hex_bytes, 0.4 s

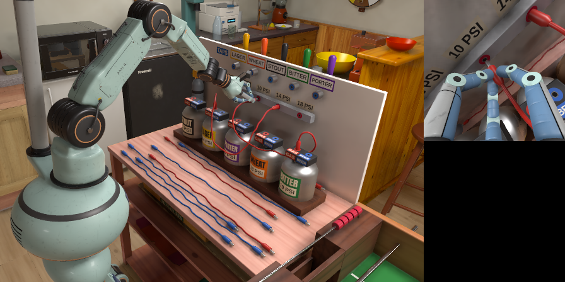R 176 560 1424, 72 60 35, -29 72 -63, 10, tips 0 -10 145, 14 4 146, -13 4 145. Base. Camera 844, 1 47 88, 100 -3 0

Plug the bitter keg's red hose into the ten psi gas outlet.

80D79A86D800800800FFF8007E280582581280F7E281A80E800800800
